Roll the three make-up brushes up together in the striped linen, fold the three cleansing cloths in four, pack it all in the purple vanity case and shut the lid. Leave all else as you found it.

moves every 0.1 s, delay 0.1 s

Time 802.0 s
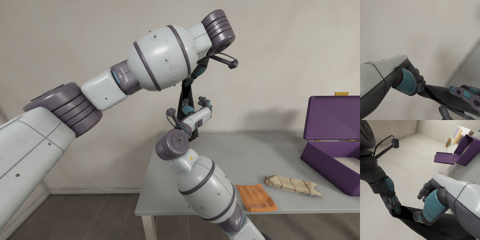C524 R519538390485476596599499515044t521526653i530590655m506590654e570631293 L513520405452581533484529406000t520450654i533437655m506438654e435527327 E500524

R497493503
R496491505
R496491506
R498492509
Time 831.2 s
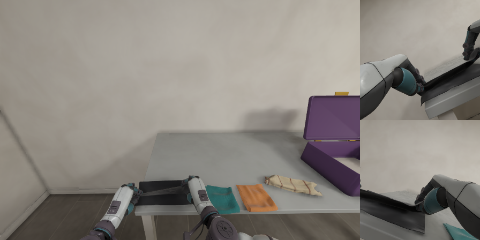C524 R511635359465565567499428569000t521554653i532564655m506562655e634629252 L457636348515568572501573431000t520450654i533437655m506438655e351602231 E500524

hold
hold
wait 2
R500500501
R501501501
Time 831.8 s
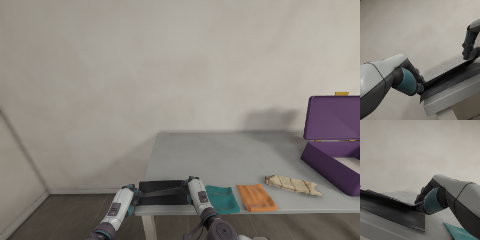C524 R511636359465564568499427568000t521554653i532564655m506562655e634629252 L457637348515568572501573432000t520450654i533437655m506438655e351603231 E500524

hold
hold
hold
R500501499t503522490i497485493m501492495 L500501498t504475490i496517493m500507496
R500501497t502514495i497490496m501496497 L500503497t502483494i497510495m500504497
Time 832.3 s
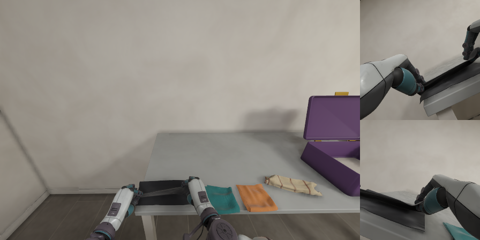C524 R511636359465564568499427568000t521554653i532564655m506562655e634629252 L457637348515568572501573432000t520450654i533437655m506438655e351603231 E500524

R500500498t501499499i498500499m500504499 L499502499t501497499i498499499m500496500
R500498501t501498500i498500500m500503500 L499499501t501498499m500498500
R500498503t501493501i499503500m500506500 L500497502t501503500i497497499m500495500
R500498503t501497500i498500499 L500497502t502501500i497500499m500498500
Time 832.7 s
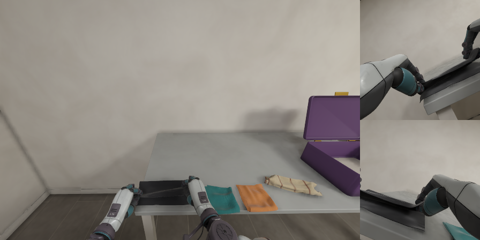C524 R511636359465564568499427568000t520550653i531567655m506565655e634629251 L457637348515568572501573432000t520450653i532433655m506435655e351603230 E500524

R500498502t501494500i499504499m500506500 L500498502t502504500i497496499m500494500
R500498501t500493500i499507500m500507500 L500498502t502508499i498493499m500493500
R500499501t500491500i500510500m500508500 Lt501511499i499489499m500491500
R500499500t500499500i501502500m500501500 L500499500t500502500i501498501m500499500
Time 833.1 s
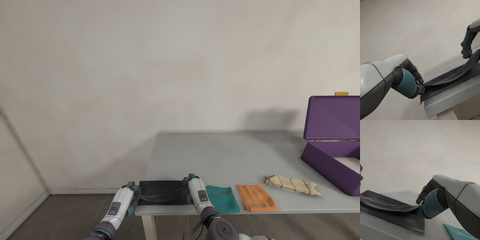C524 R511635359465564568499427568009t521543653i529572654m506573655e634629252 L457636349514568572501573432008t522456653i528428654m506428654e351603231 E500524

R500500496t500499500i501502500m500501500 L500500497t499501500i502499501m500499500
R500500491t500496500i500504500m500504500 L500500495t499502500i501498500m500497500
R500500486t500492500i500508500m500508500 L500500492t499507500i501493500m500492500
R500500482t500490500i500509500m500510500e506499491 L500500489t500510500i500490500m500490500e497496497
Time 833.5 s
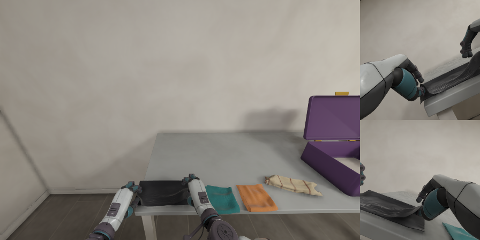C524 R511635357465564568499427568017t521539653i530577654m506577655e634629251 L457636347515567572501573432016t521460653i530424654m506424654e351603230 E500524

R500500479e506498490 L500500487e497496496
R500500478e506500488 L501500487m500496500e497497495
R500500479e504501487 L501501488500500500500e498498495
R500501480e504501488 L500501489e498498495
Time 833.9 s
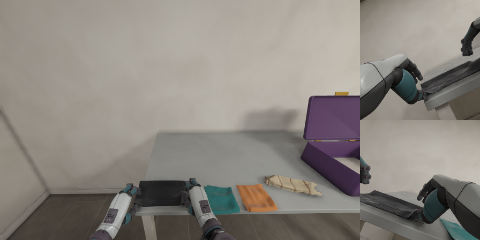C524 R511635348465564568499427568033t521531653i530584654m506585655e636629247 L457636342515567572501573432033t521469653i530415654m506415654e349601228 E500524

R500501483e504500490 L500500491e498498496
R500500487t500499500i500502500m500501500 L499500492t500502500i500498500m500498500e497496497
R500494493498500500500t500495500i500505500m500505500 L497495494499502502500t500506500i500494500m500494500
R499489497495501499500t500492500i500508500m500508500 L494489496499505504500t500508500i500492500m500492500
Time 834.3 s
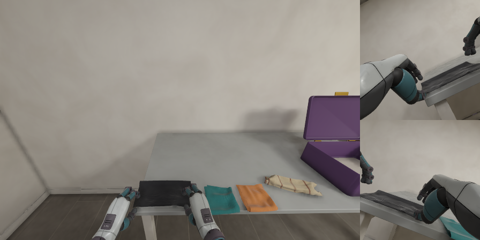C524 R512635342465564568499427568035t521530653i530586654m506586655e638629243 L457636338514568572501573432036t521470653i530414654m506414654e348600227 E500524

R499483499493502498500 L491484497498508507500
R498481499492502497500 L490483497497509508500
R499487499494502498500 L493488498498506505500e490477495
R500496499497501499500 Le498497493
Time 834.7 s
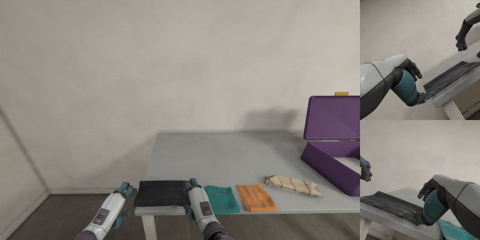C524 R511628341469572562499434575049t521523653i530593654m506593655e637628248 L453629337515571569487570430050t521477653i530407654m506407654e343587226 E500524

Le502508492
Le503511491
Le504512491
Le504512490
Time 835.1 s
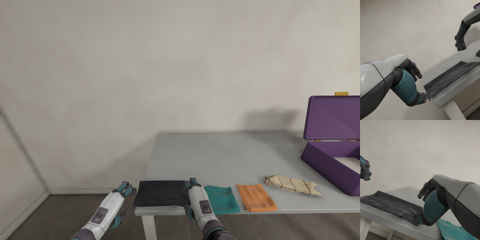C524 R512628341470573561499435576050t521523653i530593654m506593655e636628249 L453629336515571568486570430050t521477653i530407654m506407654e343588222 E500524

R500499501 L500499501t500501500i500499500m500499500e503511490
R500495501497500499500t500497500i500503500m500503500 L496498501500504501500t500503500i500497500m500497500e498497490
R500489501493501497500 L492496501499510502500e490476492
R500486502491500495500 L489495502499513502500e486464495
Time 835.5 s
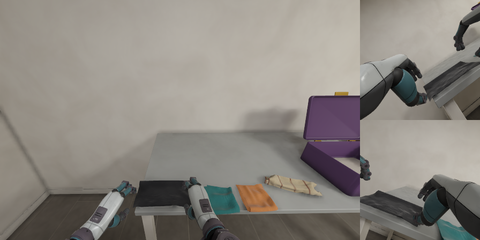C524 R512627341470575559498437578053t521522653i530594654m506595655e636628250 L452629337518572567482570430053t521479653i530405654m506405654e343591218 E500524

R500488503491499494500 L488495503500514501500e487463496
R500488504491498494500 L488496505500514500500e489467496
R501488505491497494500 L489496505499514500500
R502489507491497494500 L490497505499514500500
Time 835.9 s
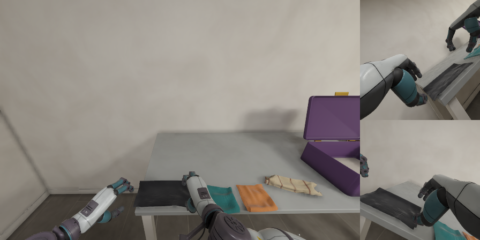C524 R512622342476584549492448585055t521520653i530596654m506596655e635623261 L448627338530572562468569435056t521480653i530404654m506404654e338577216 E500524

R502489508491498494500 L491497506499515500500
R502490509491498495500 L491497508499515500500
R502491510491498495500e497482525 L491497509499514500500
R504492511491498494500 L490499510499513500500
